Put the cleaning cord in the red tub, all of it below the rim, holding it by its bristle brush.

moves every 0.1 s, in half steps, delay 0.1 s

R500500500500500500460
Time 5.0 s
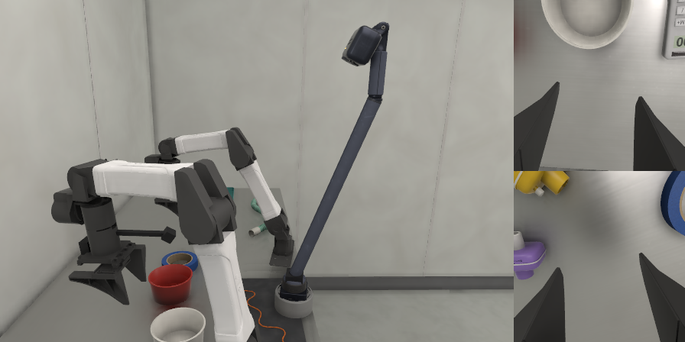C516 R440626547503600499484500401075 L437614413501600500483501401075

R503500495500502500460
R510498487500502500462
R521496469501506502500
R530492449501508504500
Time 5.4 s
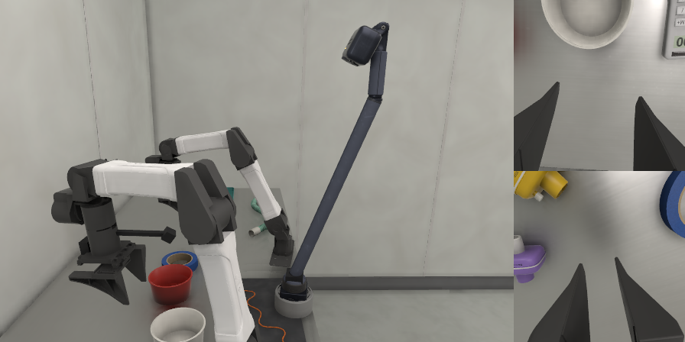C516 R442626544503600499481500402031 L437614413501600500483501401075

R541490427501512504500
R551490414502516506500
R557490406502518506500
R559492405501518504500
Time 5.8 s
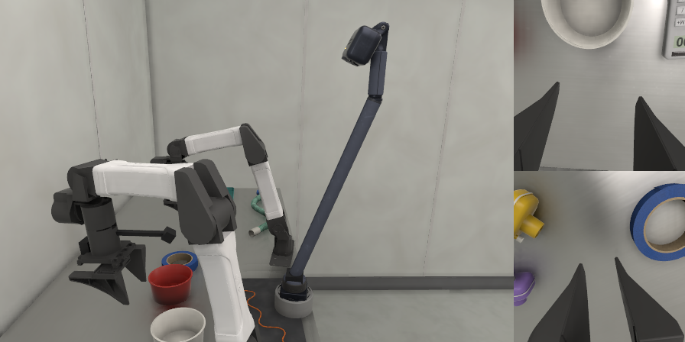C516 R451624527499600500472500404031 L437614413501600500483501401075

R559494405501520504500
R559496405502520506500
R560498403502520506500
R563498404501520504500
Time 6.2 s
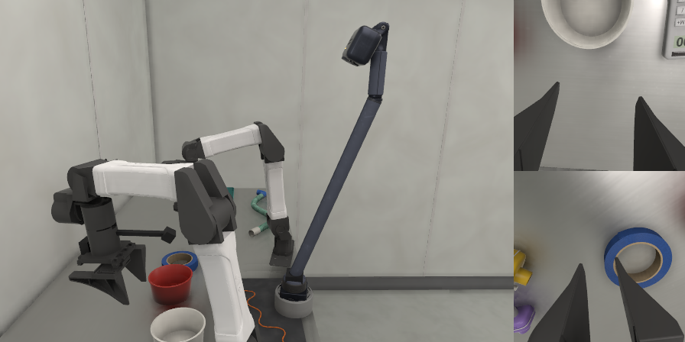C516 R463623507496600501459499409031 L437614413501600500483501401075

R564500405501522504500
R561504405501522504500
R560508403502524506500
R560512406502526506500
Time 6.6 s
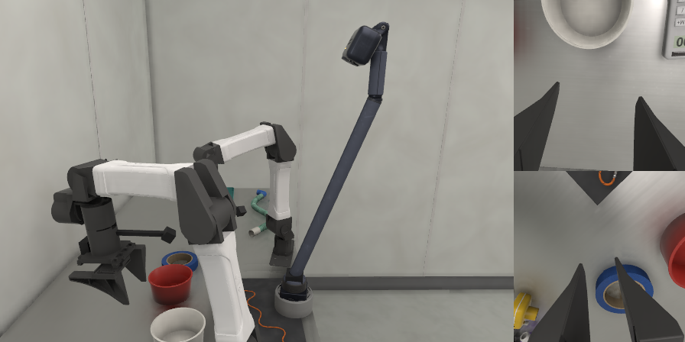C516 R475624488493600502446498416031 L437614413501600500483501401075

R561516408502528509500
R561524411502530509500
R554532421502530509500
R541538443504530507500
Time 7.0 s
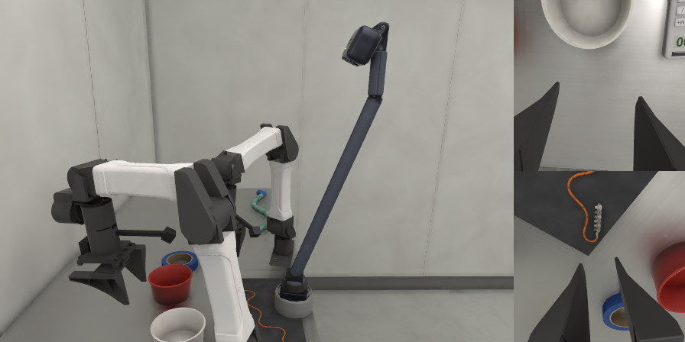C516 R486628470488599504430494429031 L437614413501600500483501401075

R526534465505522506500
R514526483504514505500
R508516494501508502500
hold
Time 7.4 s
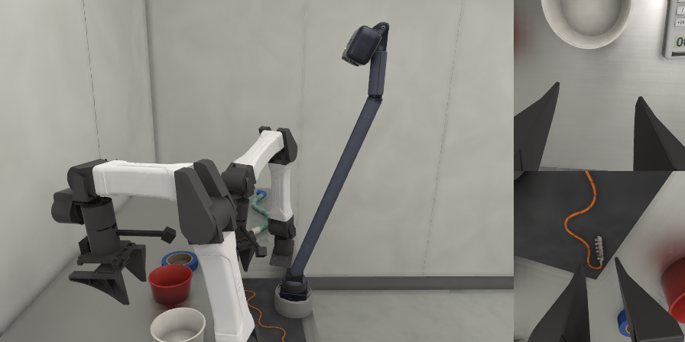C516 R490633465485599508422493438031 L437614413501600500483501401075

hold
R498506501501500502491
R492512509503502500500
R485522520503506500500
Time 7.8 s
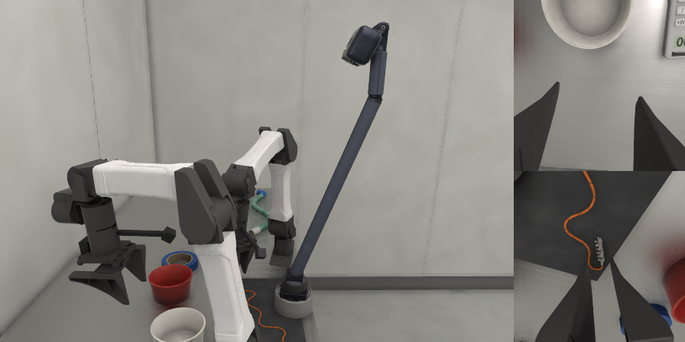C516 R489634465485599508421493439022 L437614413501600500483501401075

R483536527506508501500
R480546529506510501500
R479550525506510501500
R483552520506508501500
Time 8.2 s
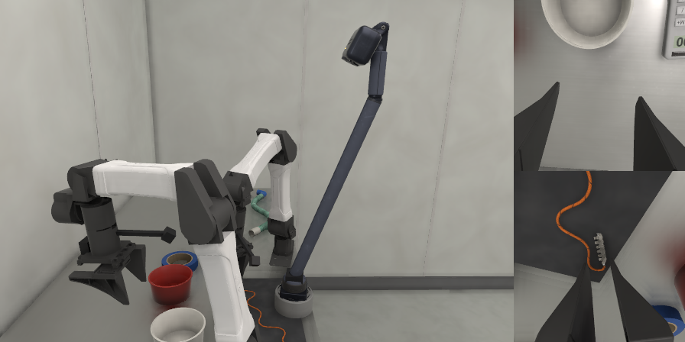C516 R486642470486598512418495443022 L437614413501600500483501401075

R489546512
R494538508
R497526505
R499520506
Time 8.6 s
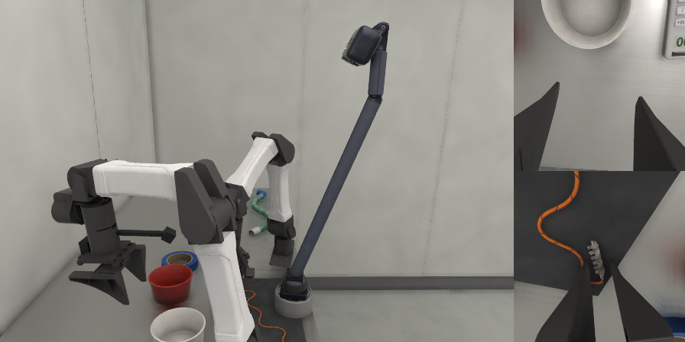C516 R484649472486598514417496445022 L437614413501600500483501401075

hold
R498506504
hold
R500504503501500502479
hold
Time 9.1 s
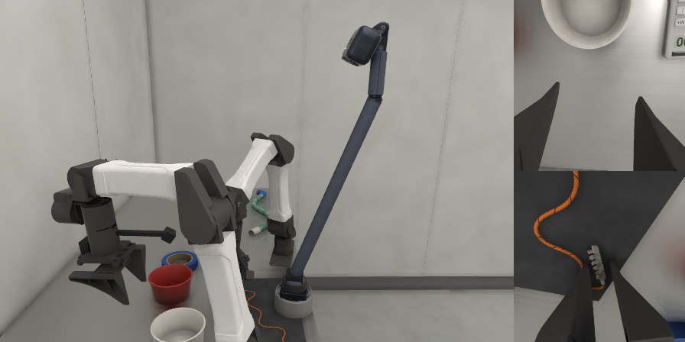C516 R484650472486598514417496445022 L437614413501600500483501401075

hold
hold
hold
hold
R499488498498500501500
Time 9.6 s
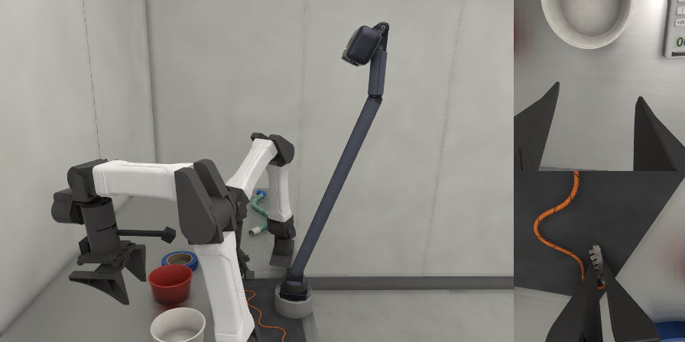C516 R484650472485598514417496445009 L437614413501600500483501401075

R504470492496498501500
R510444468488488505500
R518422443482476507500
R523408434476470509500
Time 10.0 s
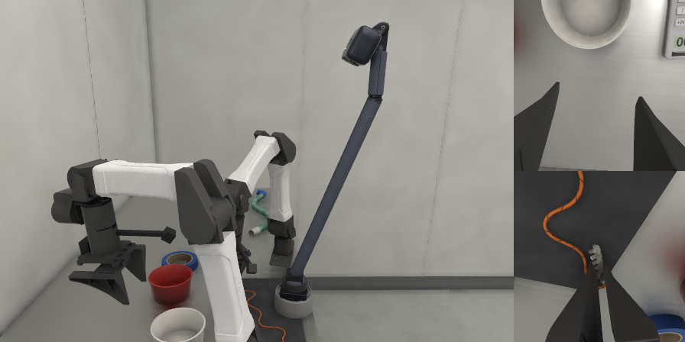C516 R486641467483598506422490439009 L437614413501600500483501401075

R524402436474470509500
R527400439472472510500
R530398439471472509500
R534396438471472509500
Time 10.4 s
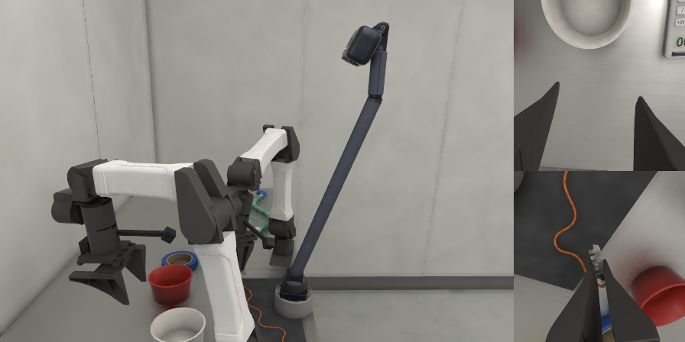C516 R491622454477596484436473428009 L437614413501600500483501401075

R536394437471474509500
R536394437470474507500
R536392434470474507500
R539392437470474507500
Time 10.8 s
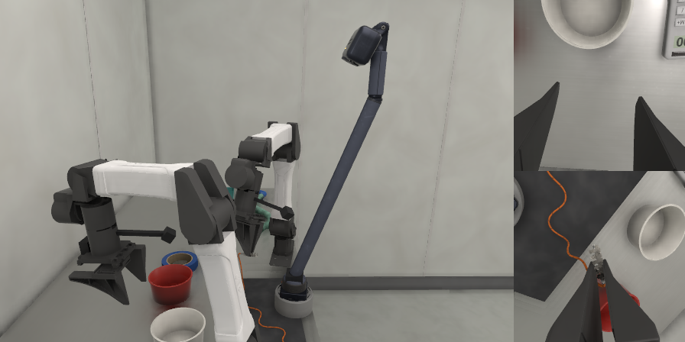C516 R498601441477589460451454426009 L437614413501600500483501401075

R541394437468476506500
R542400441468476506500
R544402440468476506500
R545398439468478506500
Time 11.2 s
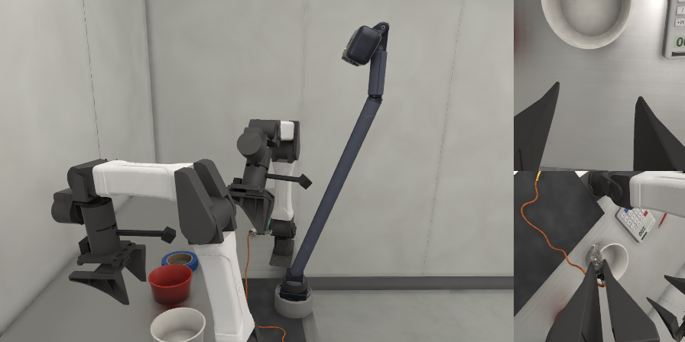C516 R506581429482577438465436431009 L437614413501600500483501401075

R547396438467478504500
R551398442465480505500
R552400447465480505500
R557400450467480504500
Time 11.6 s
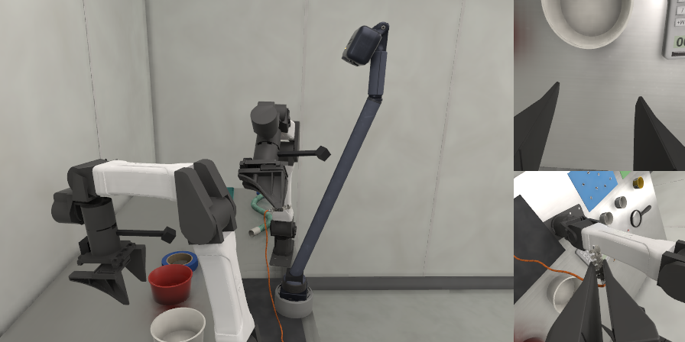C516 R515560417489560420476421444009 L437614413501600500483501401075

R560400453466480502500
R560404463466480502500
R552404475466482502500
R529402494464490504500
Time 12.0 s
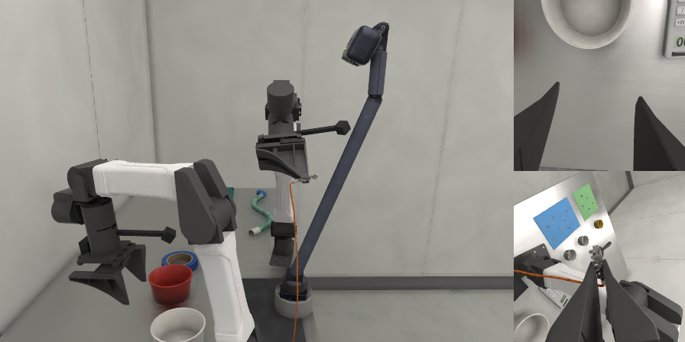C516 R526541410499540408483409461009 L437614413501600500483501401075

R503404510464496504500
R476410525464502504500
R460416533466508502500
R445428540471512503500
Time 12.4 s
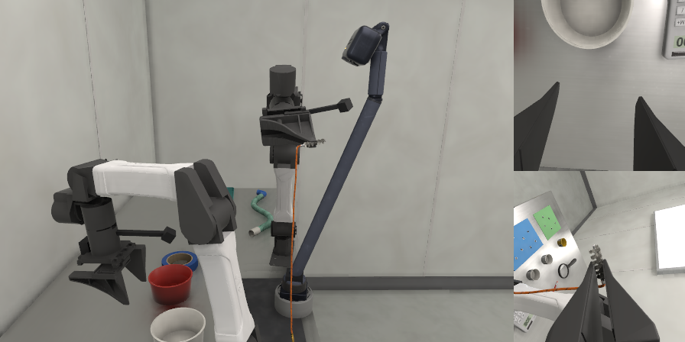C516 R523524413497517402485403484009 L437614413501600500483501401075

R439442543477514504500
R435466546487516503500
R431488552494520502500
R423496561497522500500
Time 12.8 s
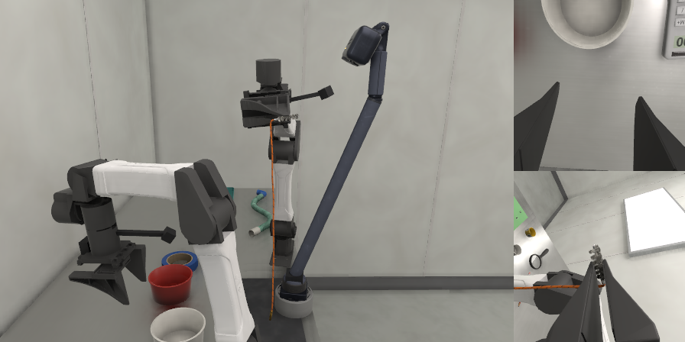C516 R509517422485507401486401495009 L437614413501600500483501401075

R417498572497524500500
R412496578498526501500
R413496583500530500500
R408496584500532500500
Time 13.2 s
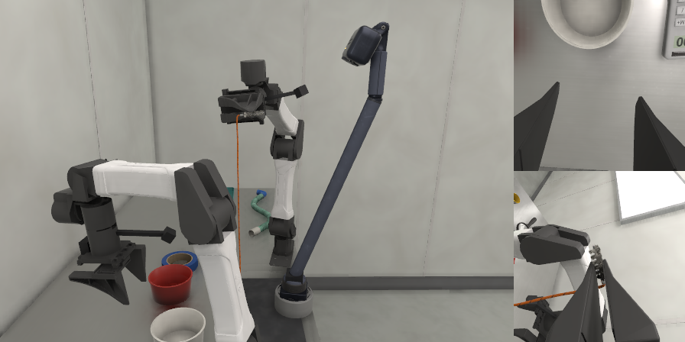C516 R492517436467507406485401498009 L437614413501600500483501401075

R409498581500532500500
R406498578500534500500
R408500571500534500500
R413500561500532500500
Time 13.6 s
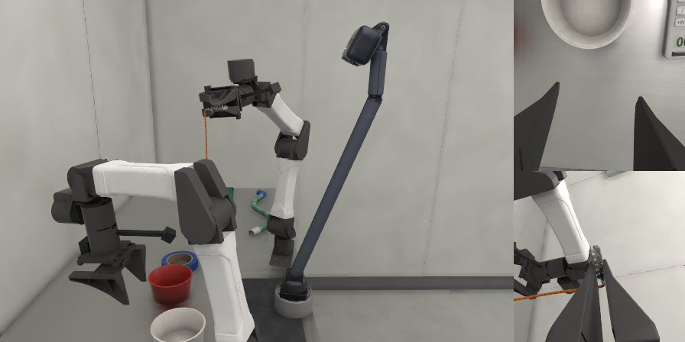C516 R473517451446507416485401501009 L437614413501600500483501401075

R420500551500528500500
R429498540498524501500
R440496531498520501500
R446494529498518501500
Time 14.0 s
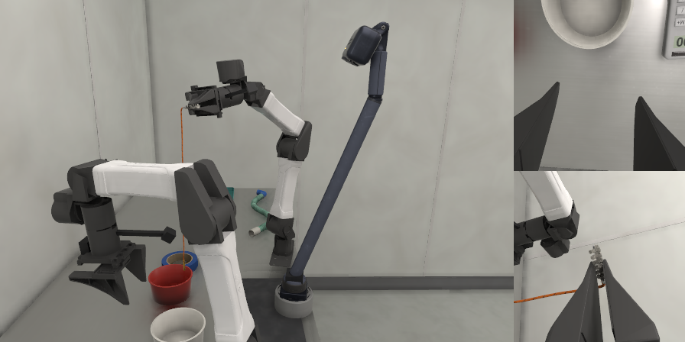C516 R458517460433507427485401504009 L437614413501600500483501401075

R448494528500516500500
R451496525500514500500
R457498523498514501500
R473498515
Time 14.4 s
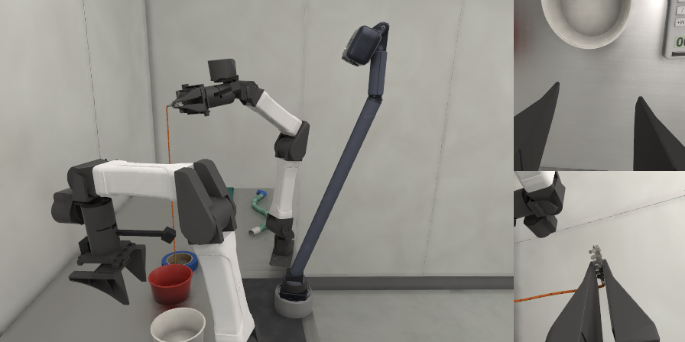C516 R449517465425508434485401505009 L437614413501600500483501401075

hold
hold
hold
hold
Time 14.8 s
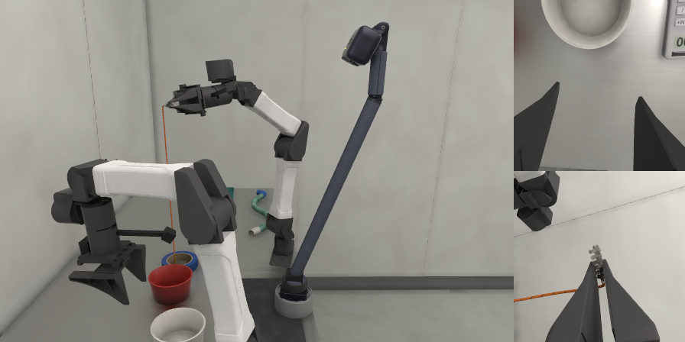C516 R448517465425507435486401505009 L437614413501600500483501401075

hold
hold
hold
hold
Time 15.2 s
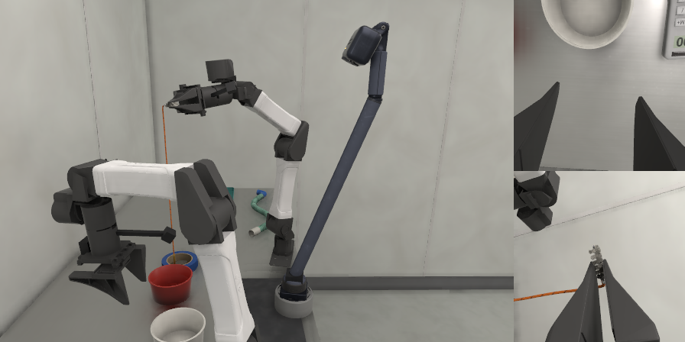C516 R448517465425507435486401505009 L437614413501600500483501401075

hold
hold
hold
hold
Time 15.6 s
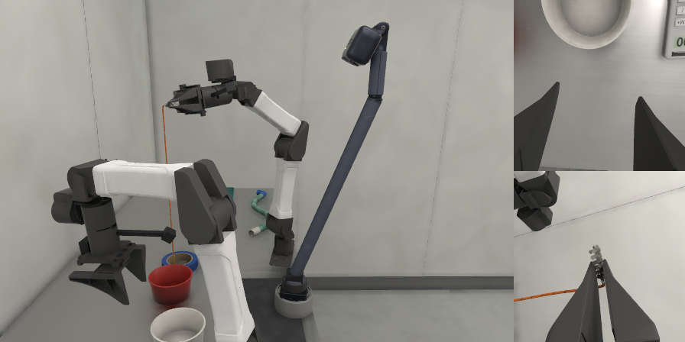C516 R448517465425507435486401505009 L437614413501600500483501401075

hold
R496520501505502493500
R496544501511502488500
R493568501514504483500
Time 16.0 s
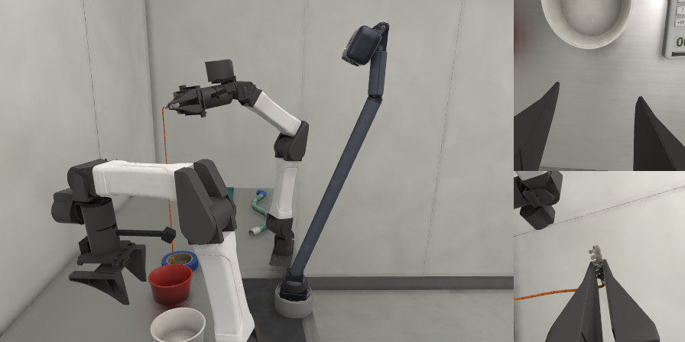C516 R448521465425512435482402502009 L437614413501600500483501401075

R493582501519506479500
R496594501522506476500
R497600500524504475500
R497608497525504474500
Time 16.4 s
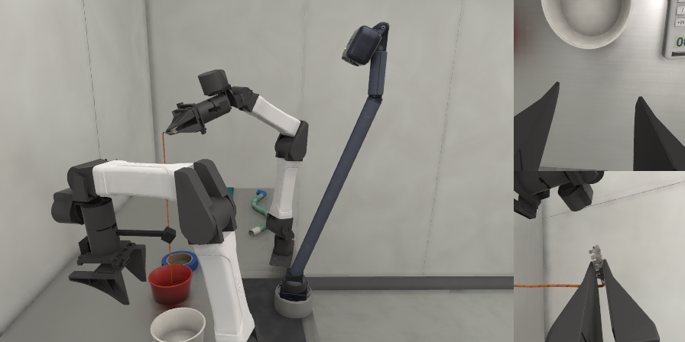C516 R446539465426533441467406489009 L437614413501600500483501401075

R499610496528504474500
R499612496528504474500
R495614497527504473500
R493614498528504471500
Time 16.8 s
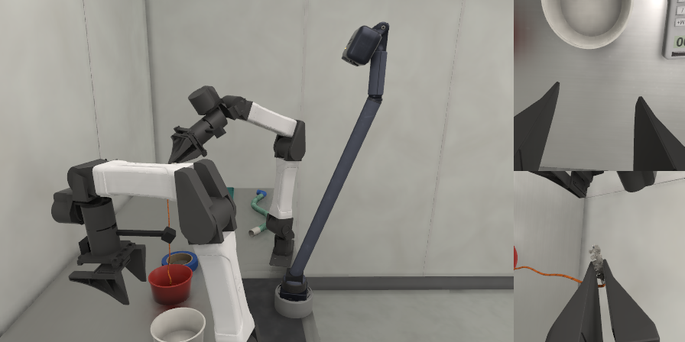C516 R446560464432555451450417475009 L437614413501600500483501401075

R496614498530502473500
R499612496528502474500
R502612496528504474500
R502608496528504474500
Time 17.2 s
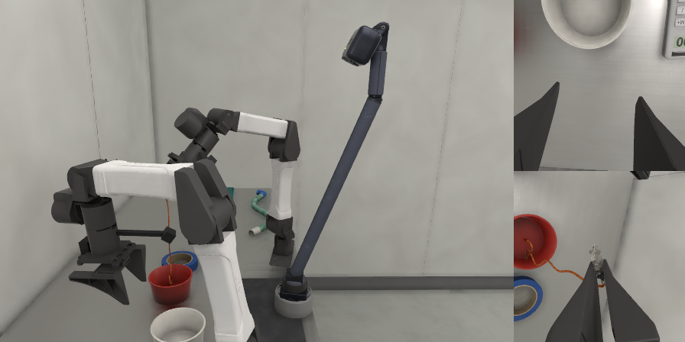C516 R445582464443575465436433461009 L437614413501600500483501401075

R500610497528502474500
R498610501528502474500
R495612507529502476500
R492610512529502476500
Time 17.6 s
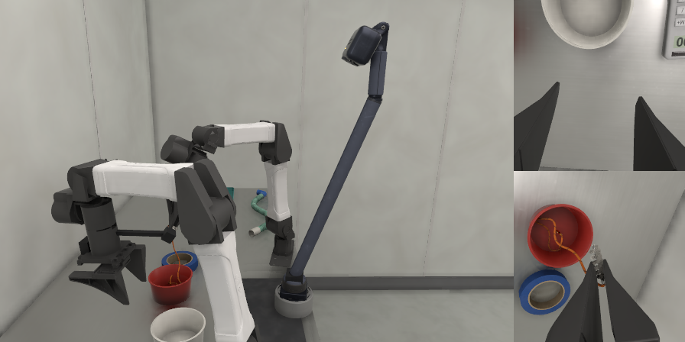C516 R444603464457588482426453452009 L437614413501600500483501401075

R490610516528502474500
R492610515528500474500
R488606517528502477500
R489600515526502478500
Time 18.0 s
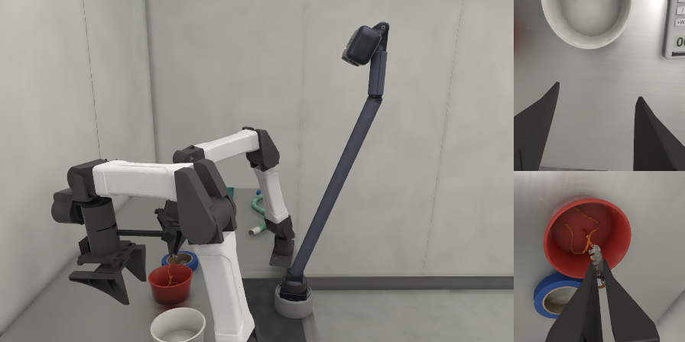C516 R442625466472596500420476445009 L437614413501600500483501401075

R492592512525500480500
R494582508522500482500
R497572505517500486500
R497558505
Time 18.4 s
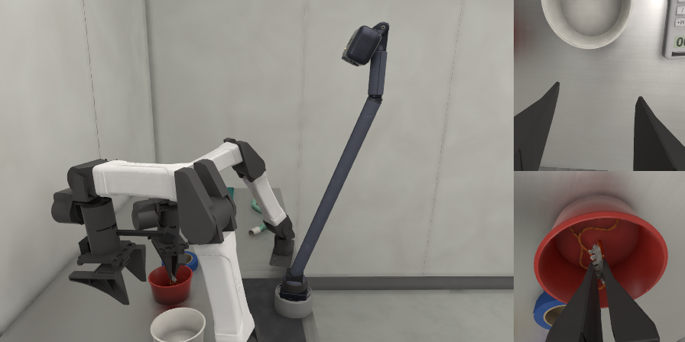C516 R442641467484598513418494443009 L437614413501600500483501401075

R498546504505502496500
R507544505
R518548519
R511530514
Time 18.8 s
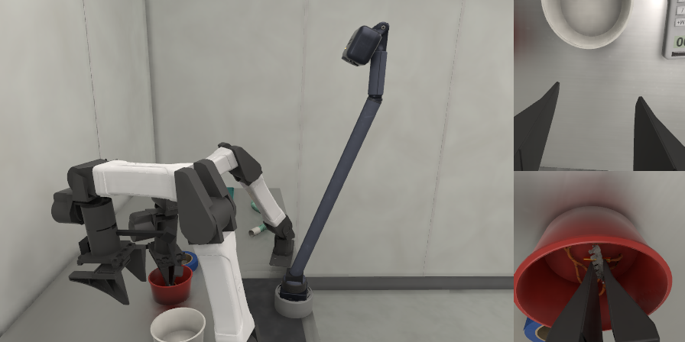C516 R441648467484598514417495444009 L437614413501600500483501401075

R505510503
hold
hold
hold
R498502501501500502512
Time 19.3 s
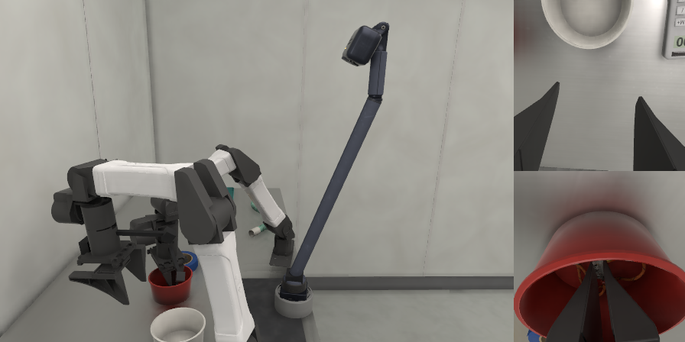C516 R442649467485598515417496444009 L437614413501600500483501401075

hold
hold
hold
R500494500
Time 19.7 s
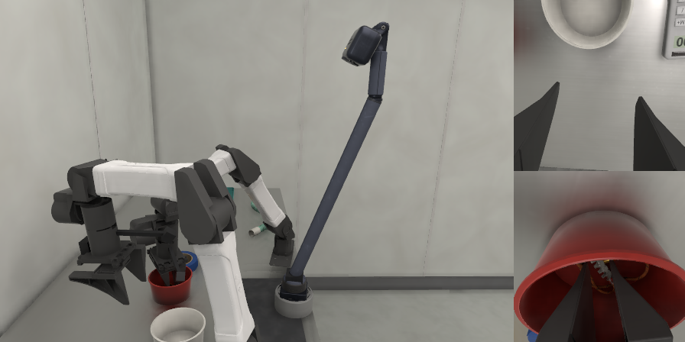C516 R442649468485598515418496444021 L437614413501600500483501401075

R501482502
R500460500
R499428496498500504500
R503402495497500505500
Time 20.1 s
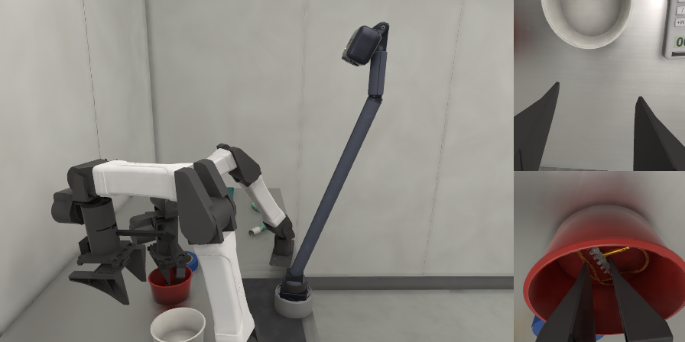C516 R442642467486598516418497444021 L437614413501600500483501401075

R517386499497500505500
R536392499498500504500
R553410495498500504500
R556440492497500503500
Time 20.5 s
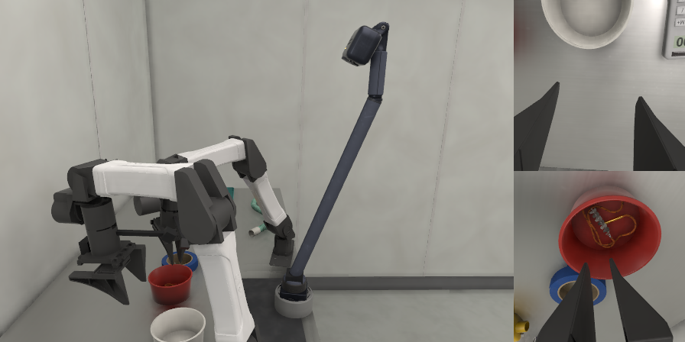C516 R448622467483598514418494443021 L437614413501600500483501401075

R546464496
R530482499
hold
hold
